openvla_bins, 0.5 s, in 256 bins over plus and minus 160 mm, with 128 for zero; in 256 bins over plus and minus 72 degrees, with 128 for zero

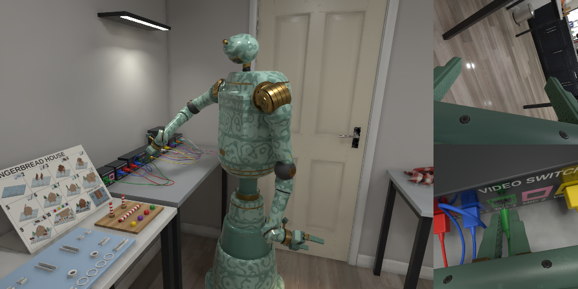R -442 97 1654, -62 69 37, 29 -24 93, 11. L 434 450 1210, 94 30 14, 28 -53 -80, 110. Base. Camera 1437, 1 -97 -26

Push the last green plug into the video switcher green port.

123 127 129 128 128 128 0 128 128 128 128 128 128 255 128 128 128
